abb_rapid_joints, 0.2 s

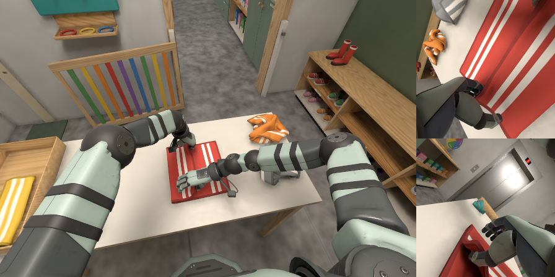R joints 77 36 60 97 -2 -21 -119, 408 12 38, -1 47 -89, -2 88 47, 44, tips 13 11 105, 18 68 105, 4 68 105, -11 68 102. L joints 96 -13 27 48 22 -32 -93, 598 16 35, 17 45 -87, -9 89 44, 44, tips 12 -11 104, 17 -68 105, 4 -68 105, -10 -68 102. Torso joints 747. Base. Head -10 52. Camera 130 -14 693, 60 -11 -79, -17 -99 0
T_ROB_R: MoveAbsJ [76.7,36.0,59.7,97.1,-1.9,-20.5,-119.4], vmax, fine, tool0;
T_ROB_R: g_MoveTo 44.2;
T_ROB_R: Set_thumb [12.6,11.0,104.7];
T_ROB_R: Set_index [17.8,67.6,105.2];
T_ROB_R: Set_middle [3.7,68.0,104.8];
T_ROB_R: Set_ring [-10.7,68.2,102.0];
T_ROB_L: MoveAbsJ [95.9,-12.6,27.4,48.4,22.0,-31.8,-92.7], vmax, fine, tool0;
T_ROB_L: g_MoveTo 44.4;
T_ROB_L: Set_thumb [12.5,-10.7,104.2];
T_ROB_L: Set_index [17.3,-67.8,105.0];
T_ROB_L: Set_middle [3.6,-67.6,105.0];
T_ROB_L: Set_ring [-10.2,-68.0,102.1];
Set_torso [747.1];
Set_base [0.0,0.0,0.0];
Set_head [-9.9,52.0];

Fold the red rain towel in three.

T_ROB_R: MoveAbsJ [76.8,36.1,59.6,97.2,-1.9,-20.6,-119.4], vmax, fine, tool0;
T_ROB_R: g_MoveTo 44.3;
T_ROB_R: Set_thumb [12.4,10.6,104.3];
T_ROB_R: Set_index [17.9,67.7,105.2];
T_ROB_R: Set_middle [3.8,68.0,104.8];
T_ROB_R: Set_ring [-10.6,68.3,102.0];
T_ROB_L: MoveAbsJ [95.9,-12.8,27.4,48.1,22.0,-32.1,-92.6], vmax, fine, tool0;
T_ROB_L: g_MoveTo 44.3;
T_ROB_L: Set_thumb [12.6,-10.6,104.4];
T_ROB_L: Set_index [17.4,-68.7,105.0];
T_ROB_L: Set_middle [3.7,-67.6,105.0];
T_ROB_L: Set_ring [-10.2,-68.2,102.1];
Set_head [-9.8,52.1];
